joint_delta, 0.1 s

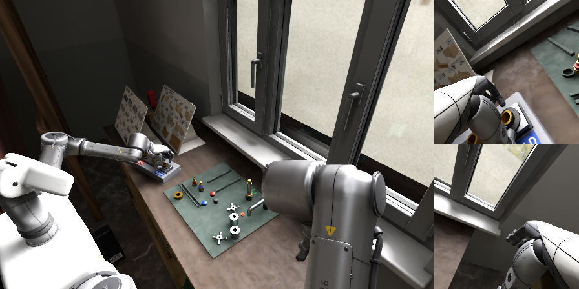R joints 86 109 -47 102 -89 97 -137, 455 -481 1224, 0 1 -100, 88 -48 0, 104, tips 9 -10 133, 25 112 135, 7 113 135, -11 113 131. L joints 37 82 -52 122 43 -59 67, 606 405 841, 1 1 -100, -100 -10 -1, 30, tips 14 -19 122, 17 -83 123, 7 -47 80, -11 -44 71. Torso joints 624. Base. Camera 101 -566 1690, 55 61 -57, 71 -70 -5

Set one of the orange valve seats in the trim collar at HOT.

L506500502506504488506501t500501500i500501500m500500500r500500500 B500500500
